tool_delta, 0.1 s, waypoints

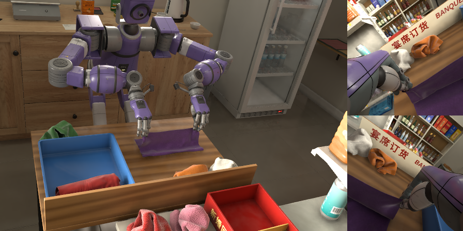R 14 836 1205, 12 97 -21, 37 -24 -90, 0, tips 13 41 125, 20 52 126, 4 49 125, -13 47 121. L 231 836 1299, 6 97 -24, -38 24 90, 0, tips 12 -47 124, 22 -46 124, 4 -53 127, -13 -47 122. Base. Camera 927, 8 52 85, 99 -16 0

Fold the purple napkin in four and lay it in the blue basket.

R500488506506500500500t503520492i500486494m500495497r500501500 L500513507495500500501t505482493i498509496m501511495 B500500500
